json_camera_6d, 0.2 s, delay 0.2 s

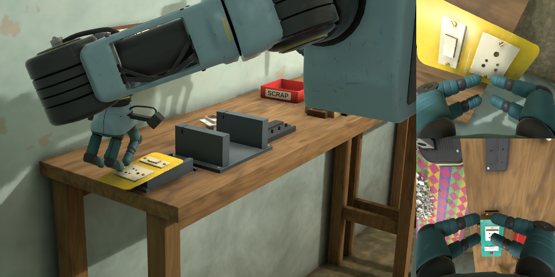R 264 -177 1501, 0 95 31, -79 -19 59, 14, tips 19 -15 109, 19 15 109, -19 15 109, -19 -15 110. L -172 57 1152, -7 92 39, -31 36 -88, 12, tips 19 14 109, 19 -14 109, -19 -14 109, -19 14 109. Base. Camera 434, 0 -95 -31
{"right": {"position": [0.264, -0.177, 1.501], "rotation": [-0.616, 0.242, -0.750, -0.788, -0.192, 0.585], "gripper": 0.014, "thumb": [0.019, -0.015, 0.109], "index": [0.019, 0.015, 0.109], "middle": [-0.019, 0.015, 0.109], "ring": [-0.019, -0.015, 0.110]}, "left": {"position": [-0.172, 0.057, 1.152], "rotation": [0.949, 0.180, -0.260, -0.309, 0.356, -0.882], "gripper": 0.012, "thumb": [0.019, 0.014, 0.109], "index": [0.019, -0.014, 0.109], "middle": [-0.019, -0.014, 0.109], "ring": [-0.019, 0.014, 0.109]}, "base": [0.000, 0.000, 0.000]}

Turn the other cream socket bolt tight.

{"right": {"position": [0.264, -0.177, 1.501], "rotation": [-0.616, 0.241, -0.750, -0.788, -0.191, 0.585], "gripper": 0.013, "thumb": [0.019, -0.015, 0.109], "index": [0.019, 0.015, 0.109], "middle": [-0.019, 0.016, 0.109], "ring": [-0.019, -0.015, 0.110]}, "left": {"position": [-0.171, 0.058, 1.152], "rotation": [0.949, 0.179, -0.259, -0.308, 0.358, -0.881], "gripper": 0.002, "thumb": [0.019, 0.009, 0.109], "index": [0.019, -0.009, 0.109], "middle": [-0.019, -0.009, 0.109], "ring": [-0.019, 0.009, 0.109]}, "base": [0.000, 0.000, 0.000]}
